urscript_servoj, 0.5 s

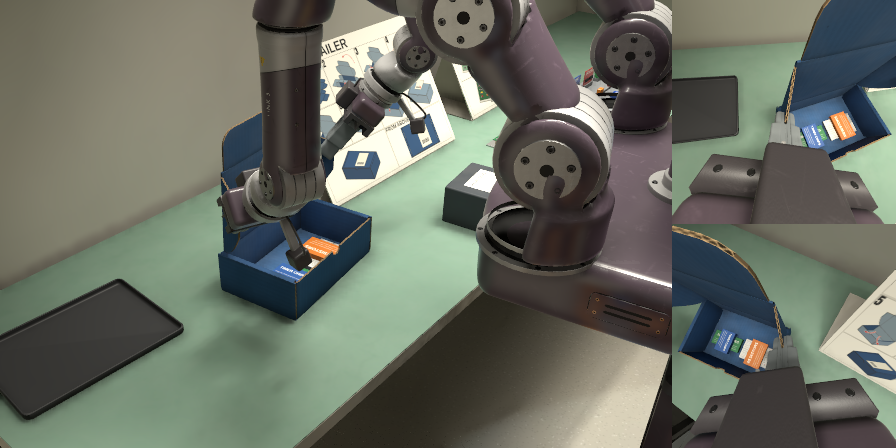R joints -5 37 9 124 -28 -29 5, 497 -96 170, 54 28 -79, 49 -87 3, 2. L joints 10 35 24 120 -37 -48 -2, 491 161 160, 67 -34 -66, -48 -88 -3, 2. Torso joints 774. Base. Camera -83 849 701, 44 -73 -52, -86 -51 0
servoj([-0.0943, 0.6497, 0.1587, 2.1609, -0.4906, -0.5032, 0.0872]) # right
rq_move(249) # right
servoj([0.1676, 0.6135, 0.4176, 2.0952, -0.6487, -0.8363, -0.0286]) # left
rq_move(250) # left
set_torso([0.774])
set_base([0.000, 0.000, 0.0000])

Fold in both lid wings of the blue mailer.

servoj([-0.3953, 0.6869, 0.1644, 2.2258, 0.3884, -0.6750, -0.0258]) # right
rq_move(255) # right
servoj([-0.2265, 0.5982, 0.5330, 2.1425, 0.1885, -1.0444, 0.0338]) # left
rq_move(255) # left
